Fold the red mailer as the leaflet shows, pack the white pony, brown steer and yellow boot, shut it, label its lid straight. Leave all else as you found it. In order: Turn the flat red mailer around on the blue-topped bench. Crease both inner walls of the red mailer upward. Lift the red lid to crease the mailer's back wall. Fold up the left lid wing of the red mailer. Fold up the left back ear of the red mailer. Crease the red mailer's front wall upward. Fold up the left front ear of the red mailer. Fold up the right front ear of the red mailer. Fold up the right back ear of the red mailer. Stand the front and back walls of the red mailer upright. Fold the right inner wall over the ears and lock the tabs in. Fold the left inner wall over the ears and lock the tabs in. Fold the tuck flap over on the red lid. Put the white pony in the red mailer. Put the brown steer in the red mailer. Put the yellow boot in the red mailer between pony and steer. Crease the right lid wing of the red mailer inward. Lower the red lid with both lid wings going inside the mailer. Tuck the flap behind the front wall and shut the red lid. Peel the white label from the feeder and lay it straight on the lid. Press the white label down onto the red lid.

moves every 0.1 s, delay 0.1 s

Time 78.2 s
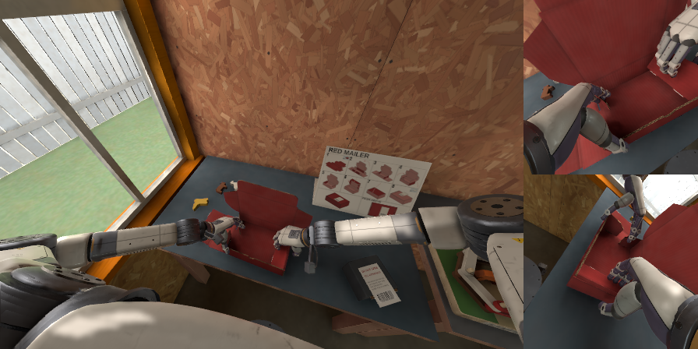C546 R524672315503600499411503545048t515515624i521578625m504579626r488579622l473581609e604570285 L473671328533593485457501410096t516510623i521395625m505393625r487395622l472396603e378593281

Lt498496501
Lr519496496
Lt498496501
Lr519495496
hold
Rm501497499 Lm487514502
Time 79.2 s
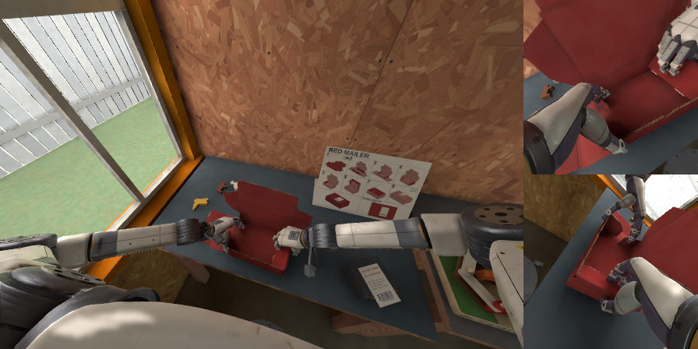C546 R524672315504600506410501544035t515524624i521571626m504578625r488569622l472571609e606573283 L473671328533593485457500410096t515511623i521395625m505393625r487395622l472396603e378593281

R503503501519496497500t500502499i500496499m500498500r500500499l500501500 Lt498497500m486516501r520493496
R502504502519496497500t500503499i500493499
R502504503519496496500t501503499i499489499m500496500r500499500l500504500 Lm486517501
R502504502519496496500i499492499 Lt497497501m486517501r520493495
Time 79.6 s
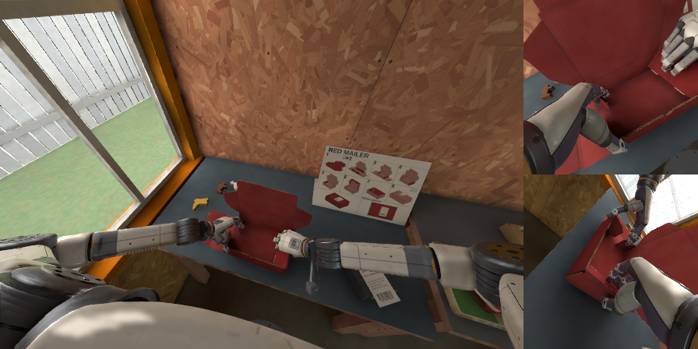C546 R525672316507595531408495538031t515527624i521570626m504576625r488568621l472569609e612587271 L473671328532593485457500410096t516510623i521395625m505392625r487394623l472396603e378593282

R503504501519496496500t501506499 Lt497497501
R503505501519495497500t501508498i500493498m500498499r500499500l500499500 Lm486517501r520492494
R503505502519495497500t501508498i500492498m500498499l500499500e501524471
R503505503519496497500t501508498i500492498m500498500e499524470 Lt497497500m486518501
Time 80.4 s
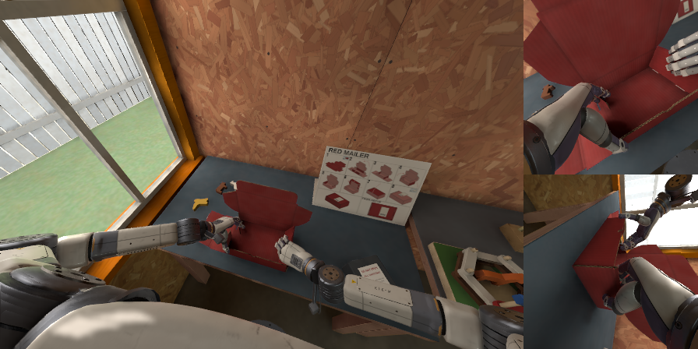C546 R527674318509571570404488524021t514532623i522566625m504571624r488568621l472567609e613606249 L473672328532593485457500410096t516510623i521395625m505393625r487394622l472396603e378593282

Rt503510498i499490498m500498500r500499500 Lr520491494
R501502501t503510497i499489497m500497499r500498500l500498500 Lt497497500m486519501
Rt503511497i499489497l500498500 Lt497497500m486519502
R500502500t503512496i500489496m500497499r500498500l500498500
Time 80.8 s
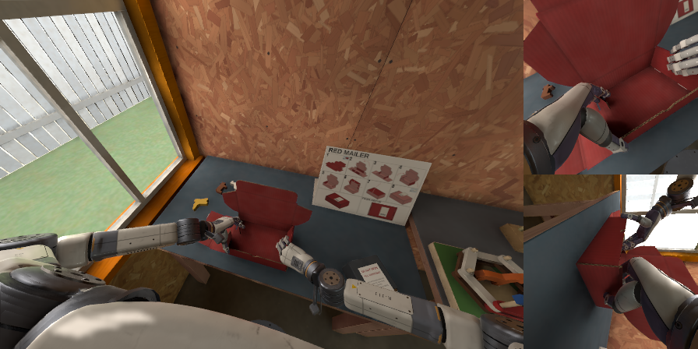C546 R527674318509566575403489522014t514536622i521562625m504569624r488567621l472566609e613608245 L473672328532593485457500410096t515510623i521395625m505393625r487394622l472396603e378593282

R500501501t504512497m500497500r500498500l500498500
Rt504513496i500489496 Lr520490494
Rt505514495i499488496m500498500r500498499 Lm486520501
Rt505515495i499486496m500498500r500498499l500498500
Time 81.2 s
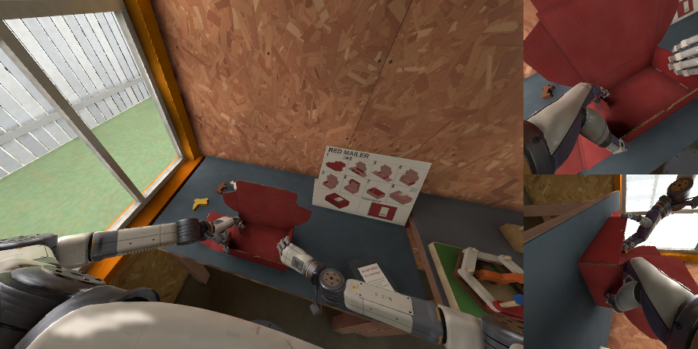C546 R528675318509566575403489522009t514538622i522561625m504565624r488564621l472563609e613608245 L473672328532593485457500410096t515510623i521395625m505392625r487394622l472396603e378593282

Rt505516494i499485495m500498499 Lm486521502
Rt505518493i499484494m500497499
Rt505519493i498483494r500499500l500499500
Rt505520492i498483493m500498500l500499500 Lr520489493
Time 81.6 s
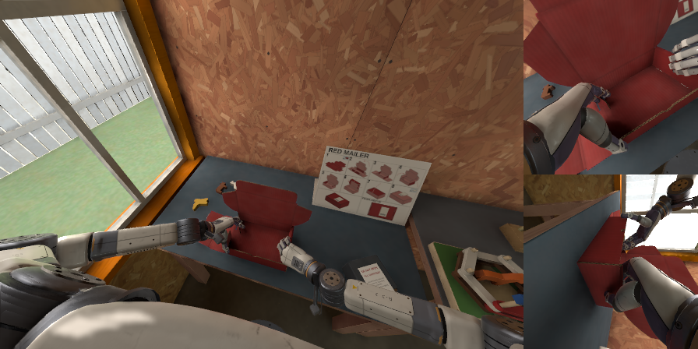C546 R528675318509566575403488522006t514539622i522560625m504562623r488562620l472562609e613608245 L473672328532593485457500410096t515510623i521395625m505392625r487394622l472396603e378593282

Rt506521492i498482493m500497500l500498500 Lm487522502
R499501501t506522490i499480492m501496499r500499500
Rt507523490i499479492l500498500 Lt498498501
Rt507525488i498478491m500495498r500498500 Lm487523501
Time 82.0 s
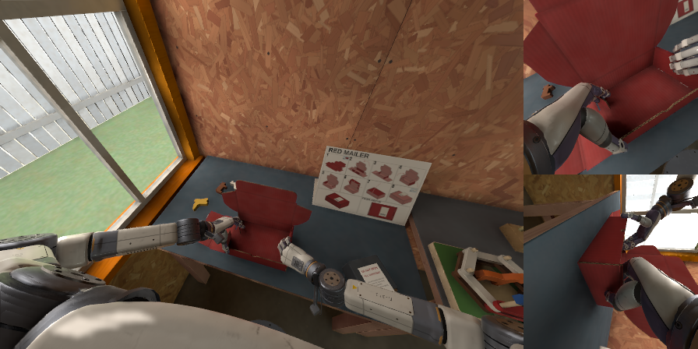C546 R528675318509566575403488522004t514540622i523558625m504561623r488562621l472560609e613608245 L473672328532593485457500410096t515510623i521395625m504392625r487394622l472396603e378593281

Lt499497500
Rt507526487i495479490m500495498r500497499
Rt507527486i495478489r500496499 Lr520488493
hold
Rt508526487i497479490
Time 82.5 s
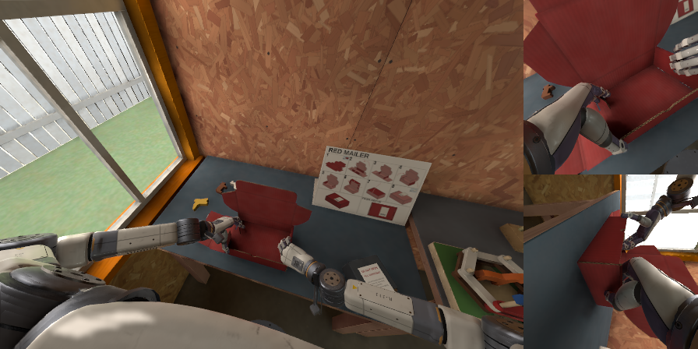C546 R528675318509566575403488522003t514541622i523558625m504560623r487561621l472559609e613608245 L473672328532593485457500410096t515510622i521395625m505393625r487394622l472396603e378593282

Rt508525488i499479491 Lr521487493
Ri499480491
Rt508524489m500496498 Lm487523502
Rt509523490i500481492 Lt499498501
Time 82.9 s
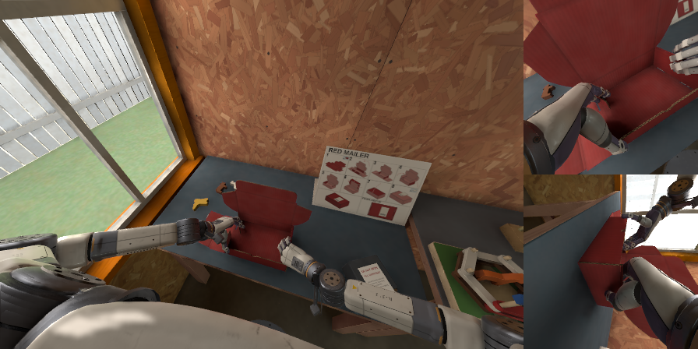C546 R528675318509566575403489522003t513540622i518558625m504560623r487561621l472559609e613608245 L473672328532593485457500410096t515510622i521395625m505393625r487394622l472396603e378593281

Lr521487492
Rt510523490 Lr521486491
Rt509522490i500482492m500497499
Rt508521491
hold
Rt508520491
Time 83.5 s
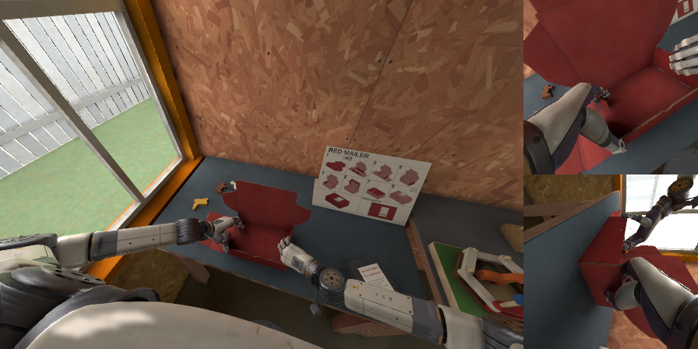C546 R528675318509566575403489522003t514540623i523557625m504560623r487561621l472559609e613608245 L473672328532593485457500410096t515511623i521395625m505393625r487394622l472396603e378593282

Rt508520492 Lm487524502r521485491
hold
Rt507519492
hold
R499503501 Lm488525501r521485490
R500504503499499500500
R500506504
R501508505499498500500t508520491 Lr521484491
R501510505498498500500
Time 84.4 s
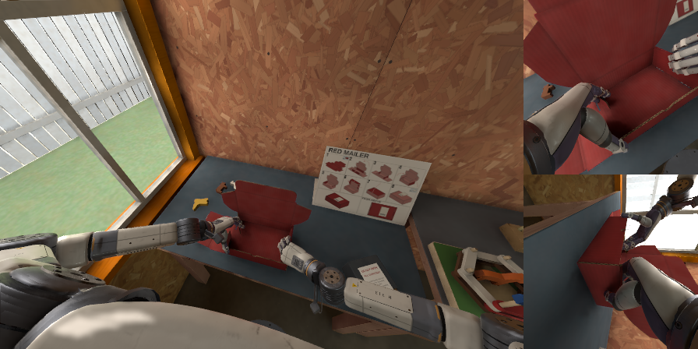C545 R528675319509566575403489521003t514540623i523557625m504560623r487560621l472559609e613608246 L473672328532593484457500410096t516510623i521395625m504393625r486394621l472396603e378593282

R501511506
R502513507497499499500t504525488i497484493 Lm489525502r522484490
R502515507497499499500t505527487
R502516507497498499500t506527487i498483493 Lr523483490
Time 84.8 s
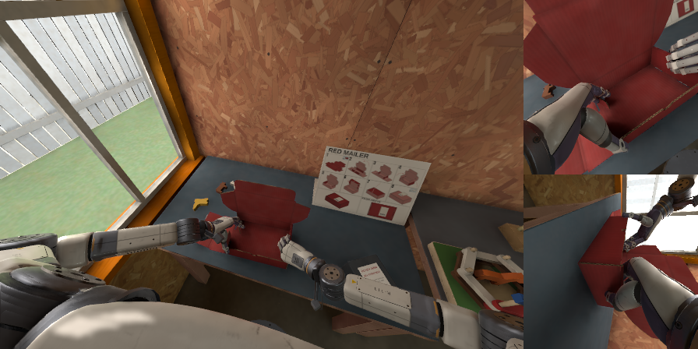C545 R528676321507567574402489519003t512540622i521557625m504560623r487560621l472559609e613608248 L473672329532593485458500409096t516510623i521395625m502392625r485394622l472396603e378593282

R502517506t508527487i499481492 Lm491526502r523483490
R503517506497499499500
Lm492527502r523483490
Lt497497500
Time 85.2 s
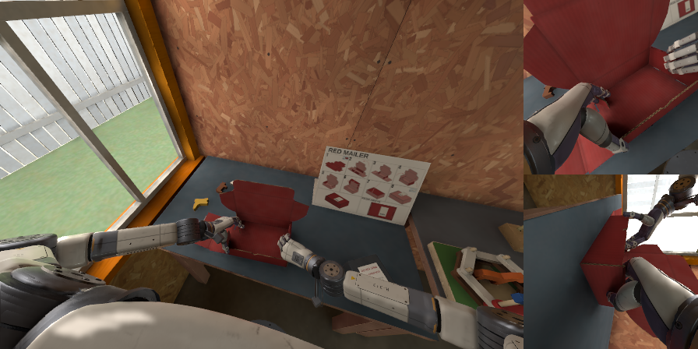C545 R528676323506567574402489517002t509541621i522558625m504560623r487561621l472559609e613607249 L472672329532593485458500409096t516510623i521395625m501392625r484394621l472396603e378593283

Lm493527501
Lm493528501
Lm494528501
Rt509525488i498482492r501497499
Lt496498500
Lm495528501r523482490
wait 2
Rt509526488 Lm495529501
Lr523482490
R502516503
Lm496529501
hold
Lm496530501
Lr523482489
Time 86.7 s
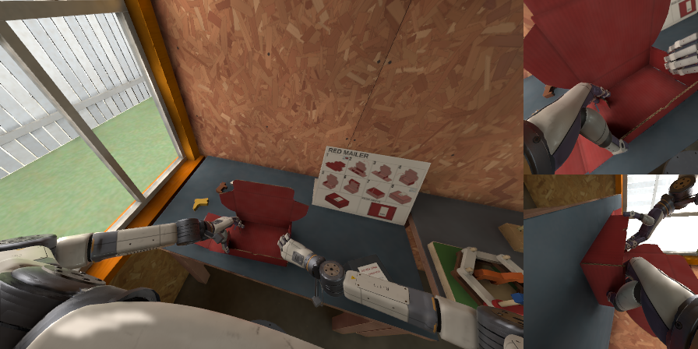C545 R528676323506567574402489517002t509542621i523558625m504560623r488561621l472559609e613607249 L472672329533593485459500409096t516510622i521395625m503392625r485394622l472396603e378593282

hold
Lt496498501
Lr523481489
Lm496531501
Lt496496500
hold
L503506499
Lt497496501r522481488
Lm495532501
Lm495532500
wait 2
Lt497496500m495532500
